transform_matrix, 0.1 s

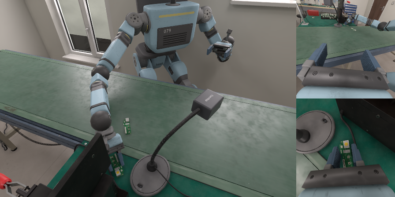R 792 -645 25, 67 4 -74, 5 -100 0, 33. L 456 97 189, 42 -90 -9, -91 -42 -8, 94. Camera 1101 -645 594, -69 31 -65, 41 91 -1
right matrix: 0.738 0.053 0.673 0.792 0.038 -0.999 0.036 -0.645 0.674 -0.001 -0.739 0.025; gripper: 0.033
left matrix: -0.031 -0.906 0.422 0.456 -0.114 -0.416 -0.902 0.097 0.993 -0.076 -0.090 0.189; gripper: 0.094

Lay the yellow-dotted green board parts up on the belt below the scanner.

right matrix: 0.738 0.052 0.673 0.793 0.038 -0.999 0.035 -0.645 0.674 -0.001 -0.739 0.020
